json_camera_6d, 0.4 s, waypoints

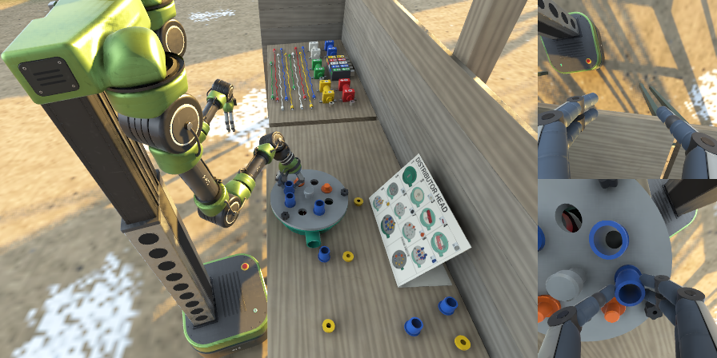R 88 25 1250, 4 67 74, -97 -15 19, 31, tips 0 -23 143, 12 25 146, -12 26 146. L -187 -279 1469, 7 69 72, -5 -71 70, 79, tips 0 49 145, 12 -47 147, -12 -48 147. Base. Camera 1888, -7 -69 -72
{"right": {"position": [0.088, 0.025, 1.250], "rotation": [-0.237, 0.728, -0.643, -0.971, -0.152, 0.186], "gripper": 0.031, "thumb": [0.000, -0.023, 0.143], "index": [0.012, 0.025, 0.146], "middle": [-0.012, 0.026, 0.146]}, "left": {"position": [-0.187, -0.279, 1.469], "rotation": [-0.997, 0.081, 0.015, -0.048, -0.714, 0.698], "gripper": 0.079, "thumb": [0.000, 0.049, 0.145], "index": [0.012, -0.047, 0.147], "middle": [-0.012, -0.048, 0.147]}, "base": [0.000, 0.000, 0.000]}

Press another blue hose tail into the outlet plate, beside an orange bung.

{"right": {"position": [0.087, 0.022, 1.246], "rotation": [-0.237, 0.728, -0.643, -0.971, -0.151, 0.187], "gripper": 0.045, "thumb": [0.000, -0.033, 0.144], "index": [0.012, 0.034, 0.146], "middle": [-0.012, 0.036, 0.147]}, "left": {"position": [-0.187, -0.279, 1.469], "rotation": [-0.997, 0.081, 0.015, -0.048, -0.714, 0.698], "gripper": 0.080, "thumb": [0.000, 0.049, 0.145], "index": [0.012, -0.048, 0.147], "middle": [-0.012, -0.048, 0.147]}, "base": [0.000, 0.000, 0.000]}
